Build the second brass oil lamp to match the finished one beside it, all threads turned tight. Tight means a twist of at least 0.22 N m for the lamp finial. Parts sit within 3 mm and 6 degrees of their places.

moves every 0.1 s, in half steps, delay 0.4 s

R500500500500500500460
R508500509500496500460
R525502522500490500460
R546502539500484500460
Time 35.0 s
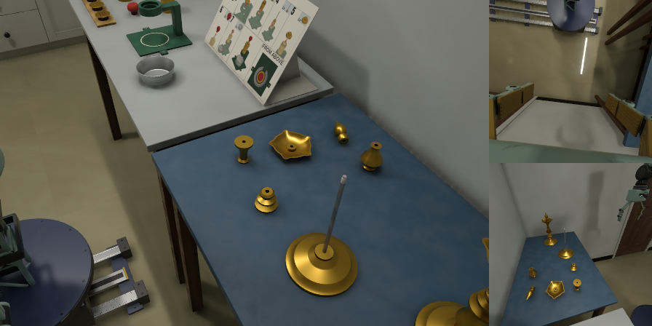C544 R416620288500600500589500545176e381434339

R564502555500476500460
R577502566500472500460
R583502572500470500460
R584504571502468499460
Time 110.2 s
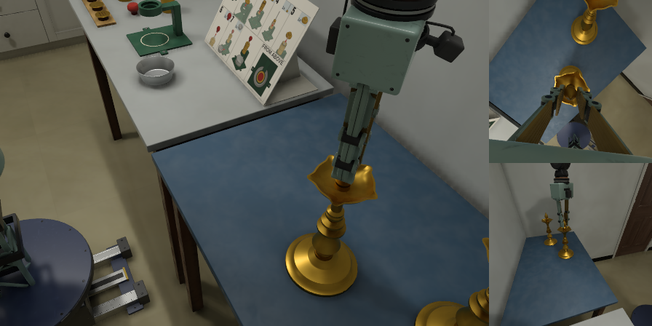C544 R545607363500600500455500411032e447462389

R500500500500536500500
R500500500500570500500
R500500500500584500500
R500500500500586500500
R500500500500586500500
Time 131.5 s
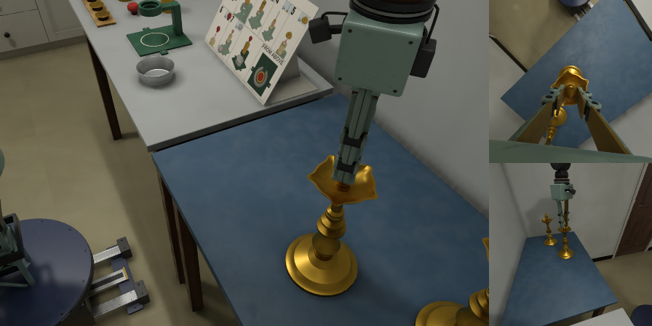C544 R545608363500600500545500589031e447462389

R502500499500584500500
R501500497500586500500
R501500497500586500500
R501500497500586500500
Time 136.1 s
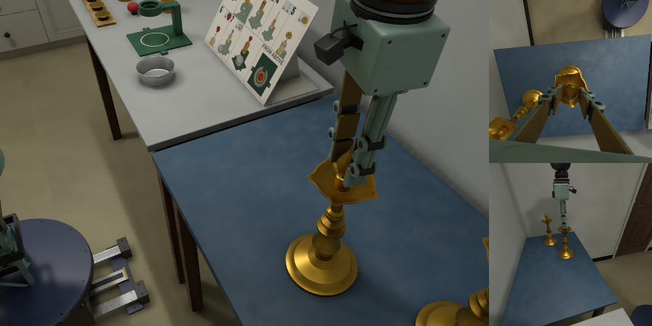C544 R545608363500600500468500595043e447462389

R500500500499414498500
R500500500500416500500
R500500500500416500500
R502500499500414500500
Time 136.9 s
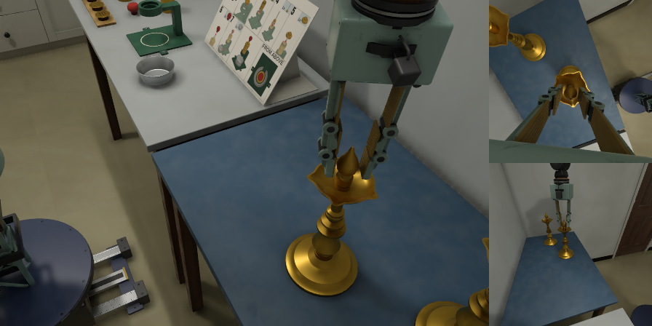C544 R545608363500600500400500500043e447462389

R500500500500416500500
R502500499500434500500
R500500500500466500500
R500500500500490500500
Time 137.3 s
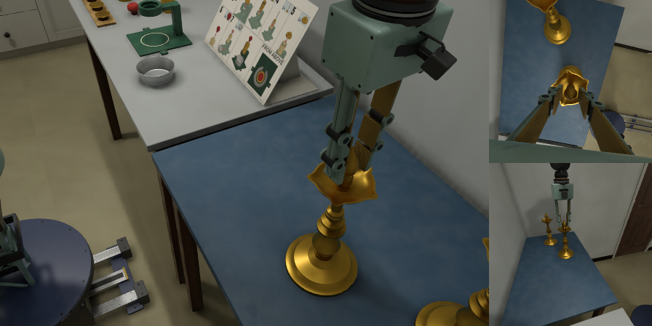C544 R545608363500600500420500441043e447462389

hold
R500500500500502500460
R500500500500502500460
R500500500500500500460
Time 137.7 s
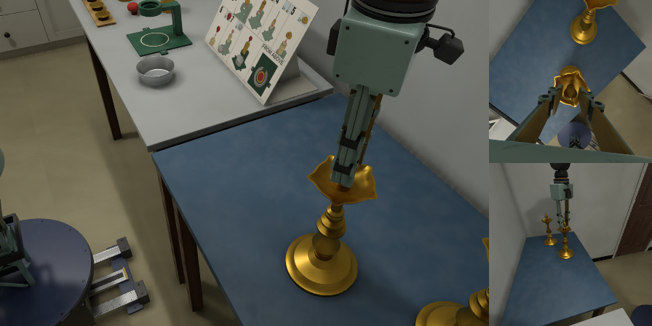C544 R545608363500600500454500411043e447462389

R500500500500500500467
hold
hold
hold
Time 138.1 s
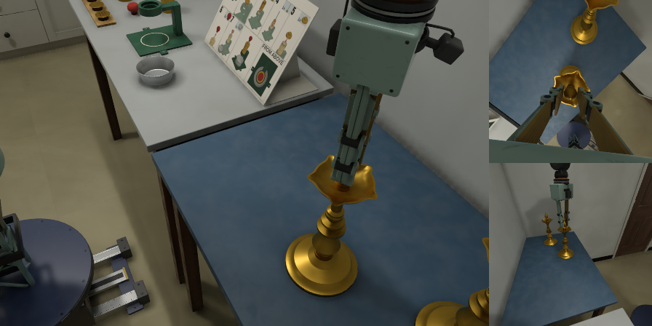C544 R545608363500600500454500411032e447462389

hold
R500500500500534500500
R500500500500568500500
R500500500500586500500
R500500500500586500500
R500500500500586500500
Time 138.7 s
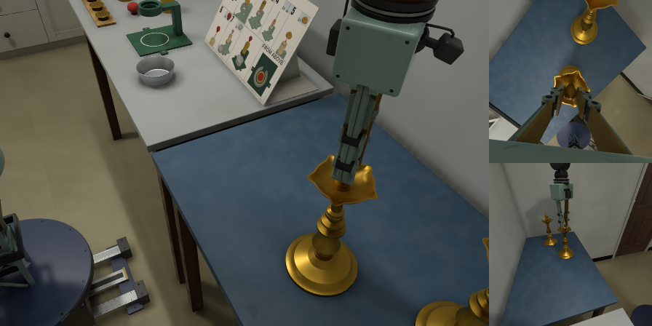C544 R545608363500600500454500411031e447462389

R500500500500584500500
R500500500500584500500
R500500500500584500500
R500500500500586500500
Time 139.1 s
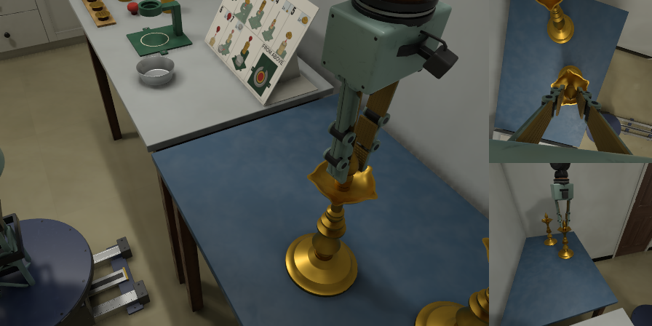C544 R545608363500600500414500448031e447462389

R500500500500586500500
R500500500500586500500
R500500500500586500500
R500500500500584500500
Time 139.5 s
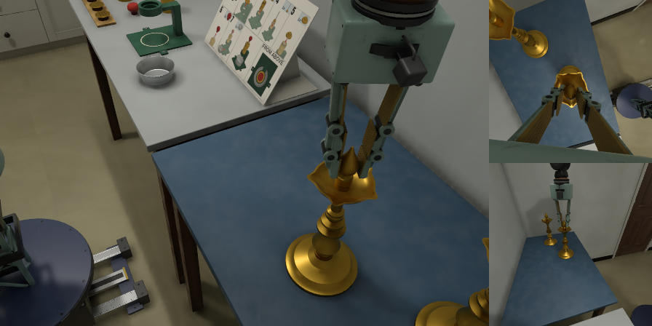C544 R545608363500600500400500507031e447462389

R500500500500584500500
R500500500500584500500
R500500500500586500500
R500500500500586500500
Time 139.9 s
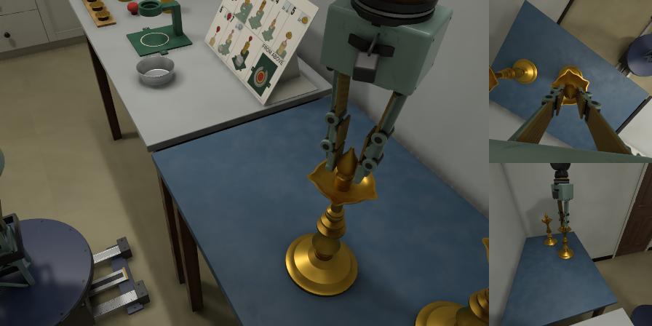C544 R545608363500600500423500564031e447462389

R500500500500586500500
R500500500500584500500
R500500500500584500500
R500500500500584500500
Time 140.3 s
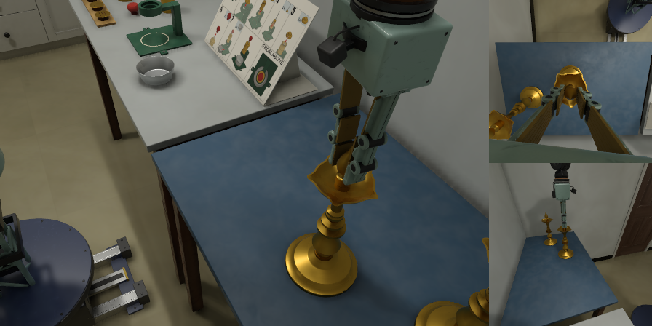C544 R545608363500600500474500597031e447462389

R500500500500586500500
R500500500500586500500
R500500500500584500500
R500500500500584500500
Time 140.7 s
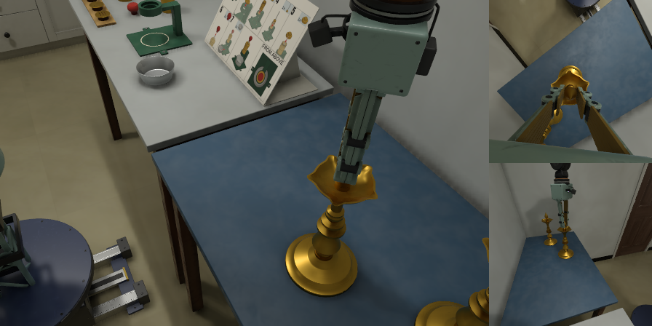C544 R545608363500600500535500594031e447462389

R500500500500586500500
R500500500500586500500
R500500500500584500500
R500500500500584500500
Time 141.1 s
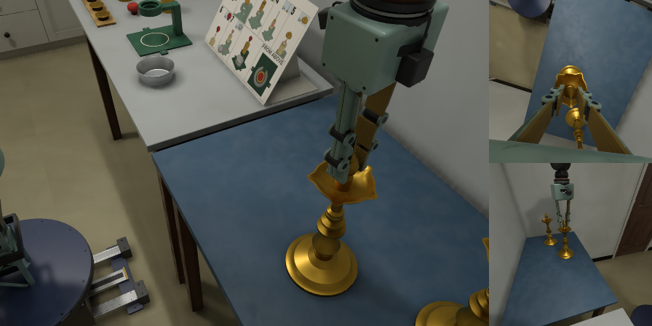C544 R545608363500600500583500556031e447462389

R500500500500586500500
R500500500500586500500
R500500500500586500500
R500500500500586500500
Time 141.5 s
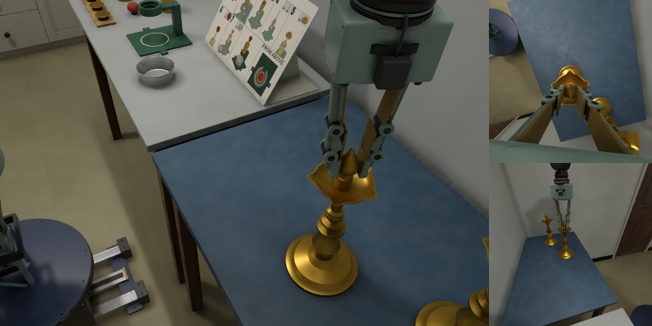C544 R545608363500600500600500497031e447462389

R499500498500586500500
R499500498500582500500
R500500500500556500500
hold
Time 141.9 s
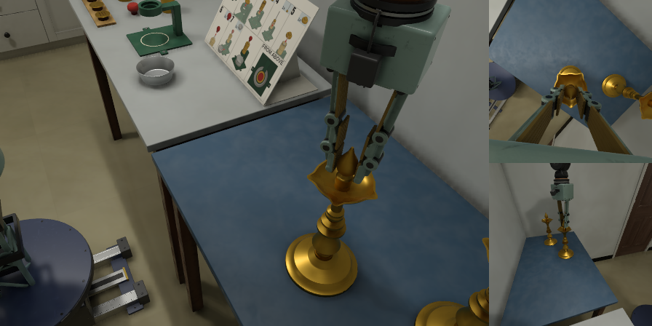C544 R545608363500600500580500440031e447462389

hold
hold
R500500500500502500528
hold
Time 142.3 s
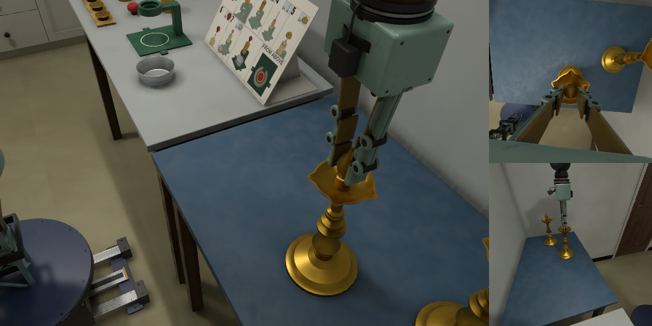C544 R545608363500600500540500408032e447462389

hold
hold
hold
hold
R500488500
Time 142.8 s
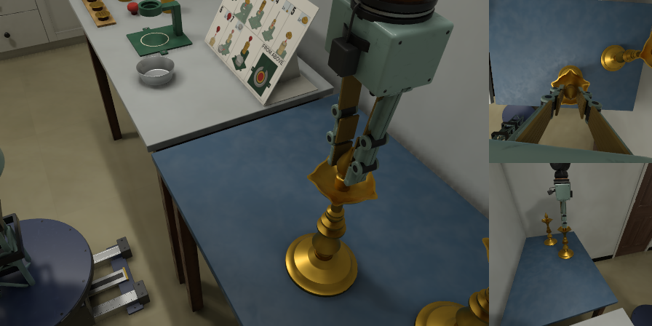C544 R545608363500600500538500408039e447462389

R500468500
R500438500
R497412499
R483400504
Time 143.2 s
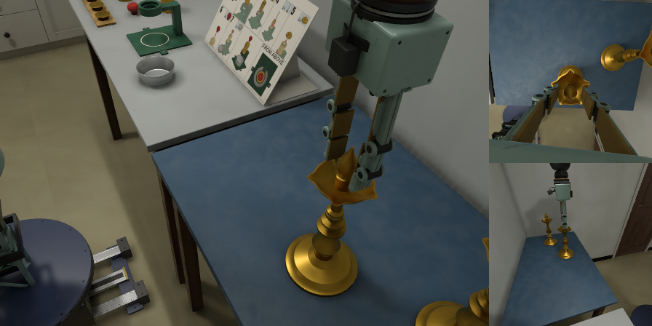C544 R545608363500600500538500407060e447462389

R466400511
R454416514
R454434514
R463454510
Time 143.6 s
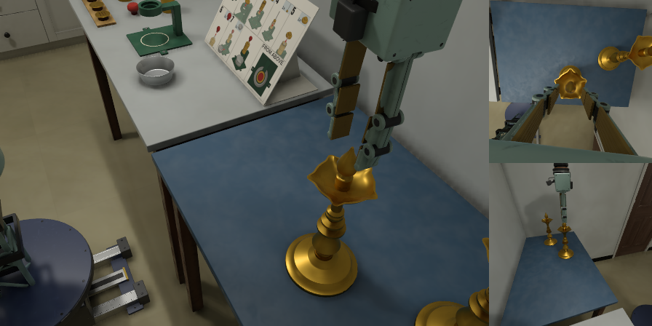C544 R544594363500600500538500407060e444457390

R474468508
R486484505
R494496502
hold
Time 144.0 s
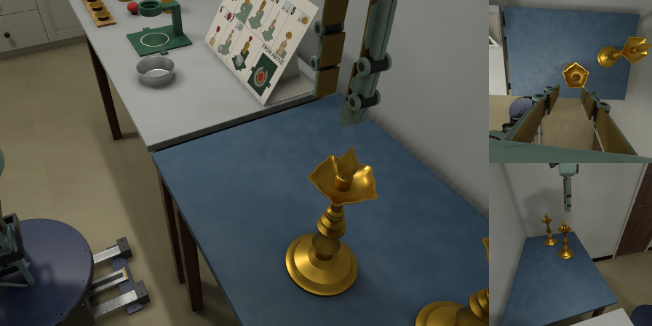C544 R535578366501600499538499407060e432445393

hold
hold
hold
hold
